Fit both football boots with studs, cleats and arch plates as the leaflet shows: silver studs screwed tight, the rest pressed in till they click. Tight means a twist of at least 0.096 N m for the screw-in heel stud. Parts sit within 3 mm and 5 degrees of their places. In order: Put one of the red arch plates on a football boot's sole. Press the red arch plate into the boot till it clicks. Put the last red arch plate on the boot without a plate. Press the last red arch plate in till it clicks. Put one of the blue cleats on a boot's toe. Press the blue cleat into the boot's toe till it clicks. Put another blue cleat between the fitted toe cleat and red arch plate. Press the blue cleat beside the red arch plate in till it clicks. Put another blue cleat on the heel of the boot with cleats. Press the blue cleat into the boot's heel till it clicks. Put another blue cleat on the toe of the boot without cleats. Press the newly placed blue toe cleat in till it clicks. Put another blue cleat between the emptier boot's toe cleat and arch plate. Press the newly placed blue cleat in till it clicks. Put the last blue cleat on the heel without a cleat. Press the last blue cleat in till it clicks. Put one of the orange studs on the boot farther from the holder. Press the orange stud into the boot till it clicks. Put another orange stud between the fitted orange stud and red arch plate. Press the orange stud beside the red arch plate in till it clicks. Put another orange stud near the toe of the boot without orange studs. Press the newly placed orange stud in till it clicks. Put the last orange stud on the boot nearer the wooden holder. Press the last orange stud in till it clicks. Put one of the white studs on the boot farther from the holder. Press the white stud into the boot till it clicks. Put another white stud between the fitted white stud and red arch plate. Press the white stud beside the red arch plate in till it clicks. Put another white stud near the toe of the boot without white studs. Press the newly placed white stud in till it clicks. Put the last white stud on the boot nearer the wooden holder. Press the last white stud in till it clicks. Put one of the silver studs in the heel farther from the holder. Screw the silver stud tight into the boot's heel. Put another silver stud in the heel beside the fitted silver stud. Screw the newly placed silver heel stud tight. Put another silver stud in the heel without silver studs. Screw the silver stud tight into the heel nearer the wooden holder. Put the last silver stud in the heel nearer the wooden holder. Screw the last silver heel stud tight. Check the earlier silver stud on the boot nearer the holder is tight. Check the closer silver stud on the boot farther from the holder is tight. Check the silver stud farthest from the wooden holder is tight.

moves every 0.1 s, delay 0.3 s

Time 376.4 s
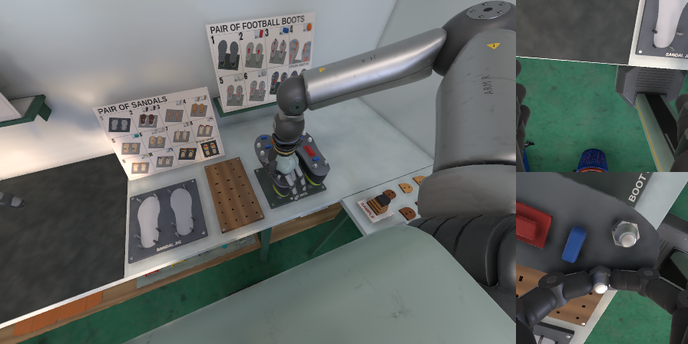C553 R520634342500600500575500434011t500484629i523584642m500513631r477584642e586530335 L366582288500600500594500535126t500576645i523426647m500426647r477426647e378495214 E479553

R500499500500517500500
R500499500500514500500
hold
hold
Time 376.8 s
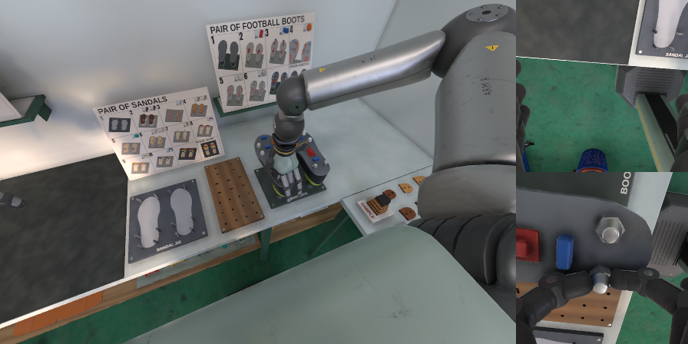C553 R520634342500600500556500417011t500484629i523577645m500513631r477579645e586531335 L366582288500600500594500535126t500576645i523426647m500426647r477426647e378495214 E479553

hold
Rt500506497m500489494
Rt500500501m500499500
Rt500499500m500501500
hold
Rt500498499
Rt500498500i500502499m500501500r500502499
Rt500495500i500503499m500505499r500503499
Rt500493500i500512494m500509499r500513493
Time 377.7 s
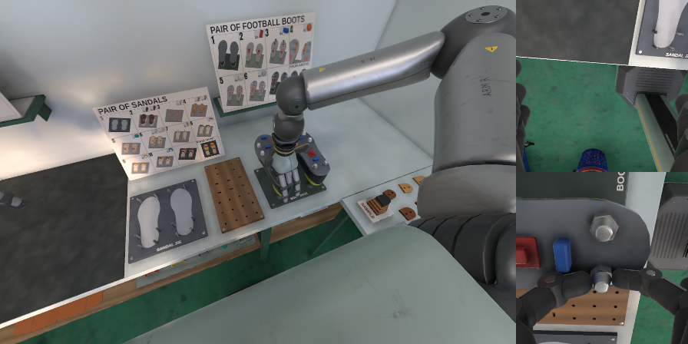C553 R520634342500600500545500411015t500483629i523577645m500515632r477579645e586531335 L366582288500600500594500535126t500576645i523426647m500426647r477426647e378495214 E479553

Rt500495500i500514492r500516490
Ri500516490m500504499r500514490
Ri500514490r500509493
Ri500511492m500499500r500507494
R501496499
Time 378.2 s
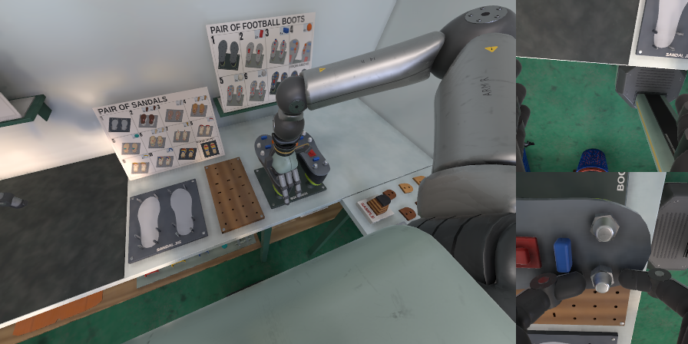C553 R520634342500600500545500411025t500478629i523584642m500521631r477587641e586531335 L366582288500600500594500535126t500576645i523426647m500426647r477426647e378495214 E479553

R501491499r500507494
R501486499
R501484499i500501499r500504496
R501487499500505500500r500502498e501491497
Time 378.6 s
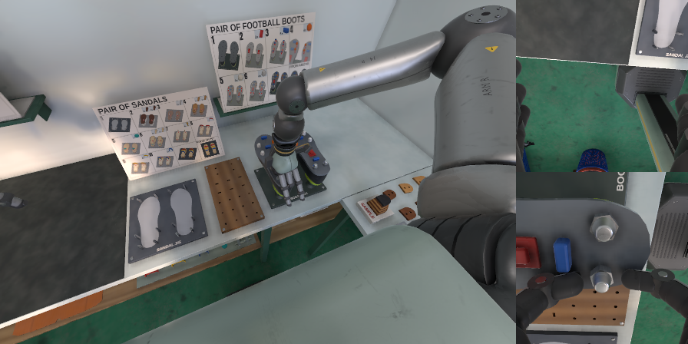C553 R520634342500600500545500411029t500476629i523601630m500523630r477597634e586531335 L366582288500600500594500535126t500576645i523426647m500426647r477426647e378495214 E479553

R501494499500512500500
R507498502500517500500
R518498506500519500500
R524498508500519500500
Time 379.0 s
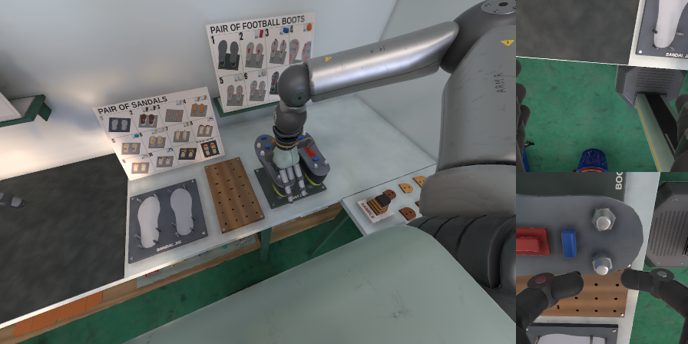C553 R520628342500600500542500409029t500476629i523602629m500523631r477602630e587528333 L366582288500600500594500535126t500576645i523426647m500426647r477426647e378495214 E479553

R523498507500519501500
R515498504500514500500
R506499501500506500500
R501499500
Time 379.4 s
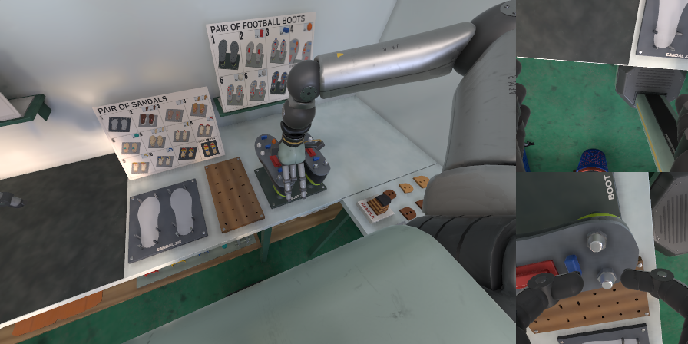C553 R526627344500600500516500401029t500476629i523603629m500523631r477602629e594529331 L366582288500600500594500535126t500576645i523426647m500426647r477426647e378494214 E479553

hold
hold
hold
R501505498500499500500
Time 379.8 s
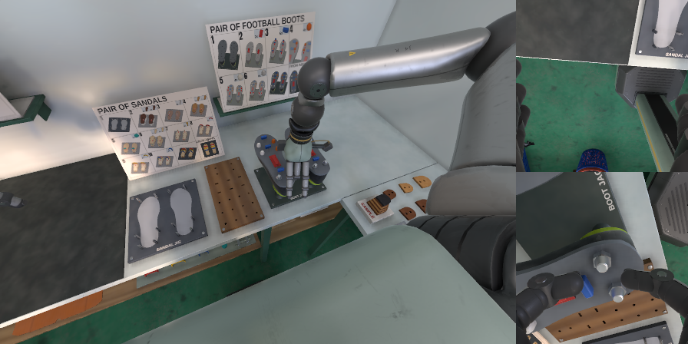C553 R530626346500600500503500400029t500476629i523603629m500523631r477602629e597530329 L366582288500600500594500535126t500576645i523426647m500426647r477426647e378494214 E479553

R500510498500498500500
R500512499
R501512500
R501510499e494503503
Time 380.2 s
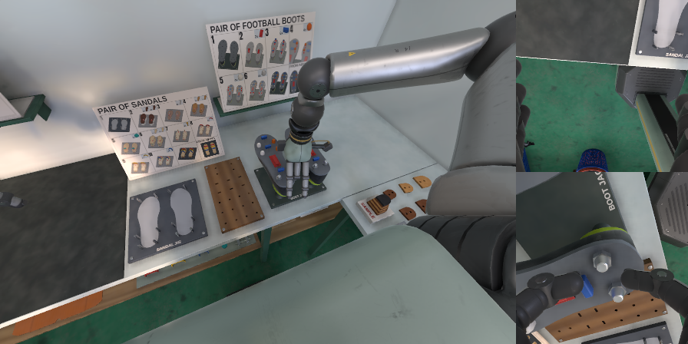C553 R530627345500600500504500400029t500476629i523603629m500523631r477602629e597531329 L366582288500600500594500535126t500576645i523426647m500426647r477426647e378494214 E479553

R501508499e496500502
Re497501502
R500501499
hold
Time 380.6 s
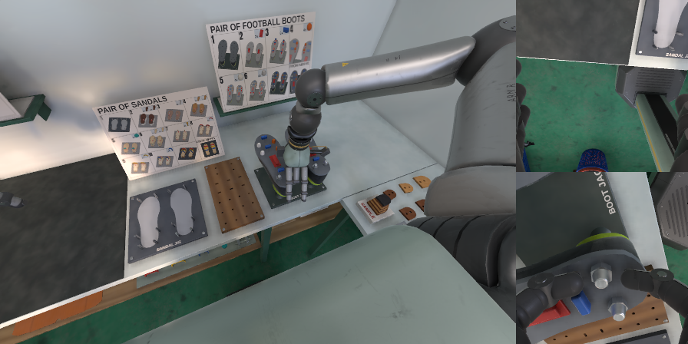C553 R530633345500600500505500400029t500476629i523603629m500523631r477602629e596533330 L366582288500600500594500535126t500576645i523426647m500426647r477426647e378494214 E479553

hold
Rt500502500m500498500
Rt500505500m500495500
hold
Rm500495500
Rt500503500m500495500
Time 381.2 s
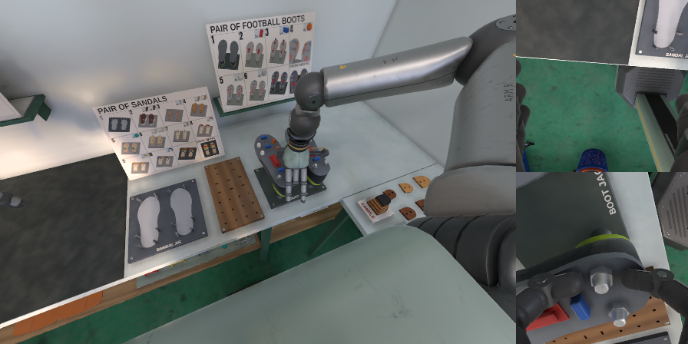C553 R530634345500600500505500400028t500476629i523603629m500522631r477602629e596533331 L366582288500600500594500535126t500576645i523426647m500426647r477426647e378494214 E479553

Rm500495500
Rt500503500m500495500
Rt500503500m500499500
Rt500504500
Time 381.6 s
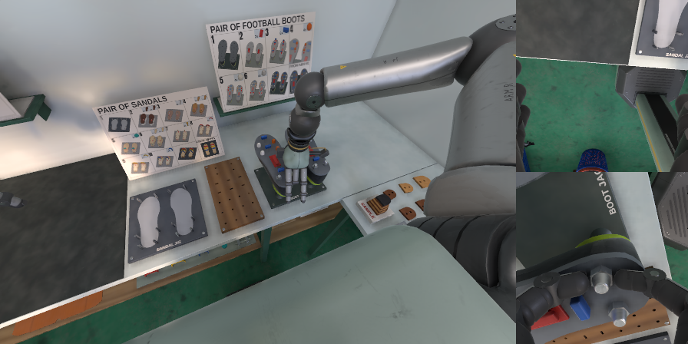C553 R530634345500600500505500400018t500481629i523603629m500517631r477602629e596533330 L366582288500600500594500535126t500576645i523426647m500426647r477426647e378494214 E479553

Rt500502498i500499501m500494497r500499501
Rt500507495i500495504m500484491r500495504
Rt500512491i500494505m500476484r500494505
R501499499500501500500t500514491i500494505m500476483r500494505
R501499500500507500500t500515491i500494505m500475483r500494505
R501499500500513500500i500494505r500494505
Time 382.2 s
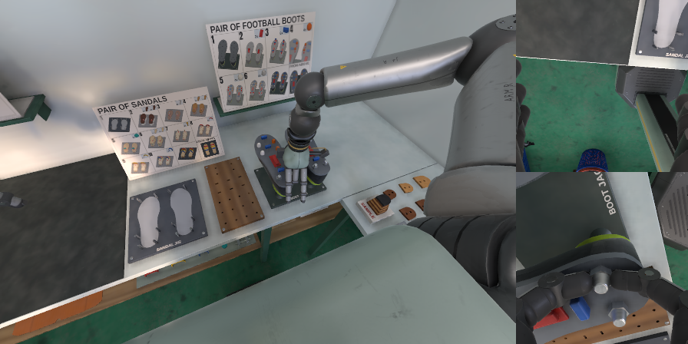C553 R530634345500600500505500400012t500484629i523601630m500513630r477601630e596533330 L366582288500600500594500535126t500576645i523426647m500426647r477426647e378494214 E479553

R501499500500516500500t500514492i500493505m500476484r500493505
R501499500500517500500t500513492i500493504r500493504
R501500500500517500500t500512492i500493504m500478485r500496503
R501500500500517500500t500512493i500493504m500478486r500495503
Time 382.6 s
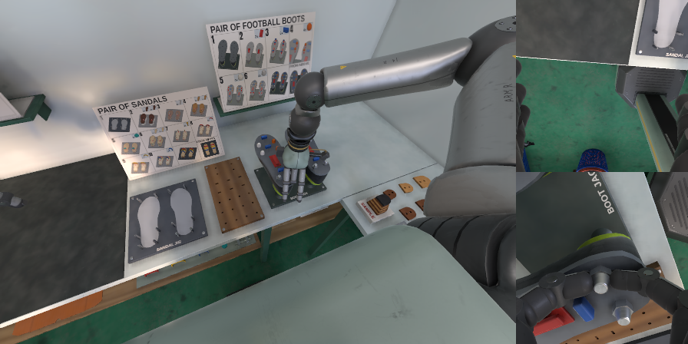C553 R530634345500600500492500400011t500484628i523593637m500513631r477594637e596533331 L366582288500600500594500535126t500576645i523426647m500426647r477426647e378494214 E479553

R501500500500517500500t500511493i500493504m500479486r500495503
R501500500500517500500i500493504m500479487r500498501
R501500500500517500500m500480487r500498501
R501500500500516500500r500498501e498498501
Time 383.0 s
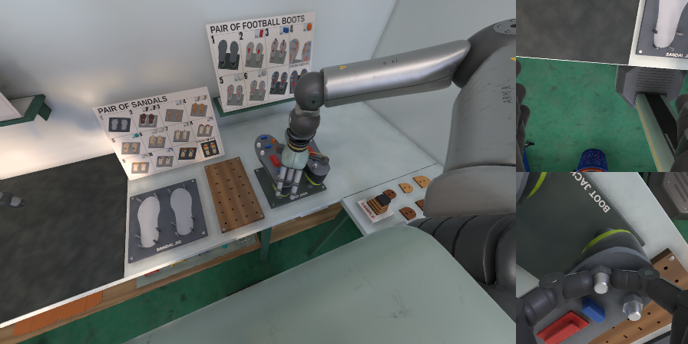C553 R530634345500600500467500406011t500484629i523585642m500513631r477587641e596534331 L366582288500600500594500535126t500576645i523426647m500426647r477426647e378494214 E479553

R501500500500510500500
hold
hold
hold
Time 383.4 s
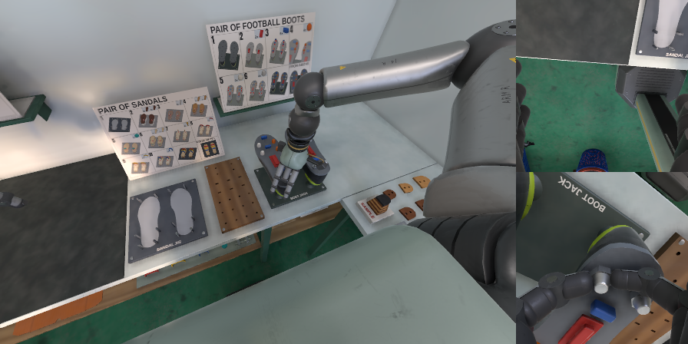C553 R530634345500600500447500415012t500484629i523579645m500514631r477584643e596535331 L366582288500600500594500535126t500576645i523426647m500426647r477426647e378495214 E479553

Rt500506497m500489494
Rt500499500m500499500
Rm500501500
hold
R501500499t500499500m500501500
Rt500498500
Rt500494500i500502499m500505499r500501499
Rt500490501i500512493m500509499r500510494
Rt500493500i500517489m500508499r500513492
Rt500497501i500517489m500504500r500513491
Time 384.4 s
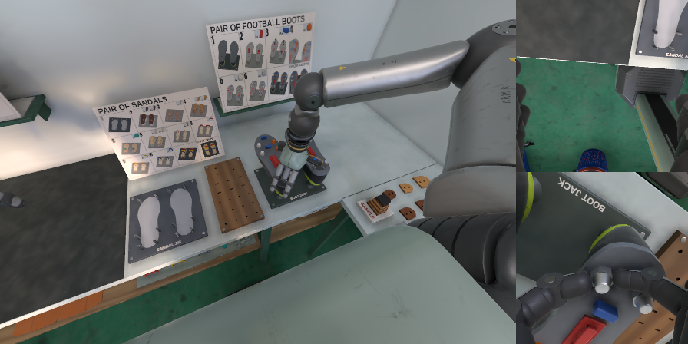C553 R530634345500600500445500416016t500482628i523579645m500516632r477583643e596534331 L366582288500600500594500535126t500576645i523426647m500426647r477426647e378495214 E479553

Ri500513491r500511492
Rt500501500i500508494m500499500r500507494
R501496499i500504496r500507493
R501491499r500504496
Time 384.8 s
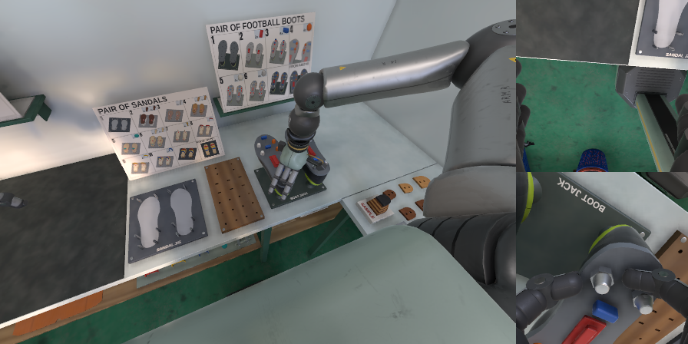C553 R530634345500600500445500416030t500475629i523596635m500523631r477595635e596534331 L366582288500600500594500535126t500576645i523426647m500426647r477426647e378495214 E479553

R500486499i500502498r500504496
R500484499i500504496r500502498
R500487499500490500500i500504496
R500494499500472500500
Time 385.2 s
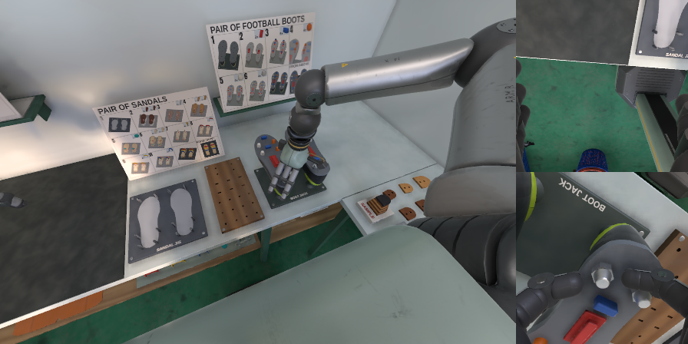C553 R530632345500600500445500416029t500476629i523599632m500523631r477598633e596534330 L366582288500600500594500535126t500576645i523426647m500426647r477426647e378495214 E479553

R501498499500459500500i500504496r500502498
R501500500500457500500i500504496r500505496e497495500
R501500500501457500500
R500499499501456500500
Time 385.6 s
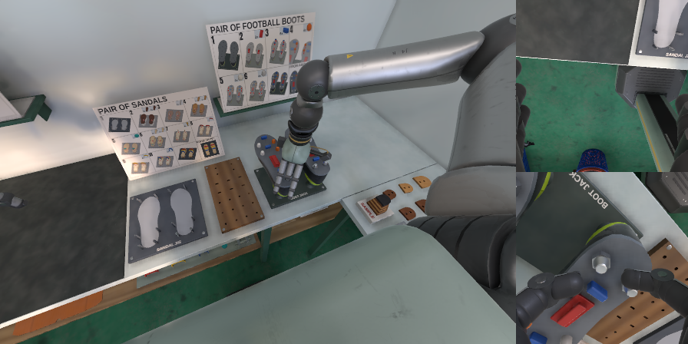C553 R530628345500600500463500407029t500476629i523599632m500523631r477598634e597532330 L366582288500600500594500535126t500576645i523426647m500426647r477426647e378495214 E479553

R506499500500461500500
R517499505500472500500i500504496r500502498
R527498509501479500500e519500488
R535498512501481500500
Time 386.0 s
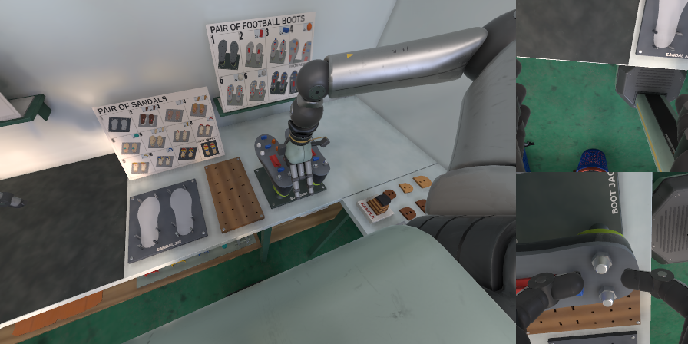C553 R530627345500600500528500404029t500476629i523599632m500523631r477601631e597530329 L366582288500600500594500535126t500576645i523426647m500426647r477426647e378494214 E479553

R537498513500482500500i500504496r500502498
R533498512500481500500r500503497
R525498509501481499500
R518499506501482499500i500504496
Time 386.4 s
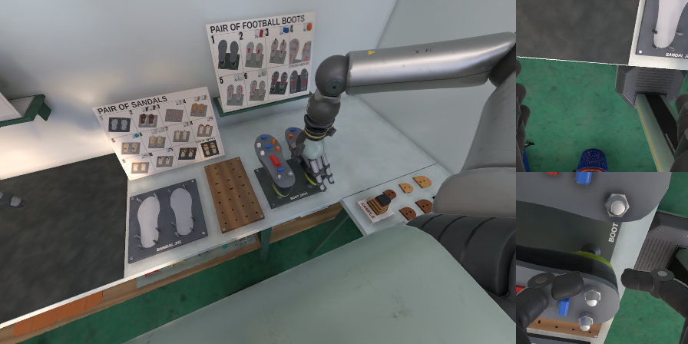C553 R540627349500600500562500421029t500476629i523599633m500523631r477601631e605531324 L366582288500600500594500535126t500576645i523426647m500426647r477426647e378494214 E479553

R510499503500486500500
R504499500500493500500
R501499499
Ri500504496
